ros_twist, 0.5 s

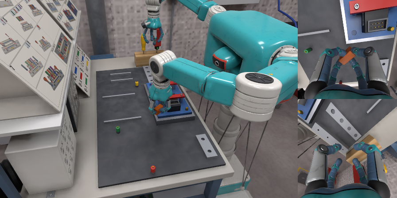R 370 -310 199, 0 0 -100, -2 -100 0, 42, tips 0 -28 123, 29 0 123, 0 28 123, -28 0 123. L 452 157 115, -1 -17 -98, -80 -59 11, 31, tips 0 20 122, 13 0 119, 0 -24 123, -12 0 120. Base. Camera 625 780 636, -17 -79 -60, -98 21 1

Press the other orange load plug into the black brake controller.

right_twist: {linear: {x: 0.000, y: 0.000, z: 0.000}, angular: {x: 0.00, y: 0.00, z: 0.00}}
right_gripper: {position: 0.042}
right_thumb: {thumb_x: 0.000, thumb_y: 0.000, thumb_z: 0.000}
right_index: {index_x: 0.000, index_y: 0.000, index_z: 0.000}
right_middle: {middle_x: 0.000, middle_y: 0.000, middle_z: 0.000}
right_ring: {ring_x: 0.000, ring_y: 0.000, ring_z: 0.000}
left_twist: {linear: {x: -0.141, y: -0.100, z: 0.036}, angular: {x: 0.01, y: 0.00, z: -1.12}}
left_gripper: {position: 0.016}
left_thumb: {thumb_x: 0.000, thumb_y: 0.000, thumb_z: 0.000}
left_index: {index_x: 0.002, index_y: 0.000, index_z: 0.002}
left_middle: {middle_x: 0.000, middle_y: 0.000, middle_z: -0.002}
left_ring: {ring_x: 0.000, ring_y: 0.000, ring_z: 0.000}
cmd_vel: {linear: {x: 0.000, y: 0.000}, angular: {z: 0.000}}
